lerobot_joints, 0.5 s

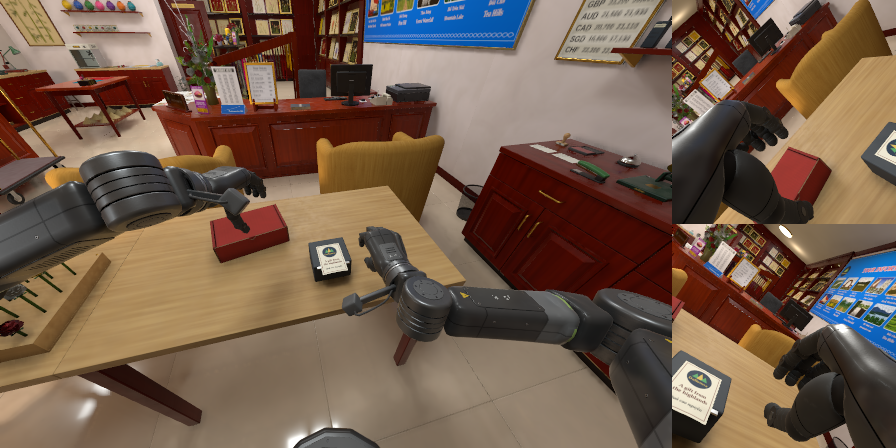R joints 67 41 -84 133 -5 -78 82, 472 -59 1003, 61 15 -78, 76 18 63, 26, tips 15 26 124, 21 66 125, 4 67 125, -12 68 122, -28 70 109. L joints 84 60 -60 131 52 -79 59, 468 189 1126, 37 -7 -93, -91 16 -37, 71, tips 16 -4 125, 21 -89 125, 4 -89 125, -12 -90 122, -27 -92 108. Torso joints 300. Base. Head 2 38. Camera 96 3 1401, 77 2 -64, 3 -100 0
{"right_j1.pos": 67.3, "right_j2.pos": 41.1, "right_j3.pos": -84.2, "right_j4.pos": 132.7, "right_j5.pos": -5.4, "right_j6.pos": -77.9, "right_j7.pos": 82.1, "right_grip.pos": 27, "right_thumb_x.pos": 15.0, "right_thumb_y.pos": 25.6, "right_thumb_z.pos": 124.2, "right_index_x.pos": 21.2, "right_index_y.pos": 66.1, "right_index_z.pos": 125.4, "right_middle_x.pos": 4.2, "right_middle_y.pos": 67.2, "right_middle_z.pos": 125.3, "right_ring_x.pos": -12.5, "right_ring_y.pos": 67.9, "right_ring_z.pos": 122.0, "right_little_x.pos": -27.6, "right_little_y.pos": 69.9, "right_little_z.pos": 109.2, "left_j1.pos": 84.0, "left_j2.pos": 59.8, "left_j3.pos": -60.4, "left_j4.pos": 131.4, "left_j5.pos": 51.5, "left_j6.pos": -78.5, "left_j7.pos": 58.8, "left_grip.pos": 74, "left_thumb_x.pos": 15.5, "left_thumb_y.pos": -3.7, "left_thumb_z.pos": 124.6, "left_index_x.pos": 21.4, "left_index_y.pos": -89.2, "left_index_z.pos": 125.4, "left_middle_x.pos": 4.3, "left_middle_y.pos": -89.4, "left_middle_z.pos": 125.2, "left_ring_x.pos": -12.2, "left_ring_y.pos": -90.1, "left_ring_z.pos": 121.7, "left_little_x.pos": -27.5, "left_little_y.pos": -92.1, "left_little_z.pos": 108.2, "t1.pos": 299.8, "forward.pos": 0.0, "left.pos": 0.0, "turn_left.pos": 0.0, "pan.pos": 1.7, "tilt.pos": 37.7}

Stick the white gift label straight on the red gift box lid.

{"right_j1.pos": 57.4, "right_j2.pos": 29.4, "right_j3.pos": -91.9, "right_j4.pos": 120.5, "right_j5.pos": -30.3, "right_j6.pos": -76.7, "right_j7.pos": 89.5, "right_grip.pos": 27, "right_thumb_x.pos": 14.6, "right_thumb_y.pos": 26.3, "right_thumb_z.pos": 124.6, "right_index_x.pos": 21.3, "right_index_y.pos": 67.1, "right_index_z.pos": 125.9, "right_middle_x.pos": 4.2, "right_middle_y.pos": 66.6, "right_middle_z.pos": 125.3, "right_ring_x.pos": -12.5, "right_ring_y.pos": 67.8, "right_ring_z.pos": 122.0, "right_little_x.pos": -27.6, "right_little_y.pos": 69.7, "right_little_z.pos": 109.1, "left_j1.pos": 84.0, "left_j2.pos": 59.8, "left_j3.pos": -60.4, "left_j4.pos": 131.4, "left_j5.pos": 51.5, "left_j6.pos": -78.5, "left_j7.pos": 58.8, "left_grip.pos": 74, "left_thumb_x.pos": 15.6, "left_thumb_y.pos": -3.7, "left_thumb_z.pos": 124.6, "left_index_x.pos": 21.4, "left_index_y.pos": -89.4, "left_index_z.pos": 125.4, "left_middle_x.pos": 4.3, "left_middle_y.pos": -89.5, "left_middle_z.pos": 125.2, "left_ring_x.pos": -12.2, "left_ring_y.pos": -90.3, "left_ring_z.pos": 121.7, "left_little_x.pos": -27.5, "left_little_y.pos": -92.3, "left_little_z.pos": 108.2, "t1.pos": 299.6, "forward.pos": 0.1, "left.pos": 0.1, "turn_left.pos": 0.0, "pan.pos": 1.7, "tilt.pos": 37.7}
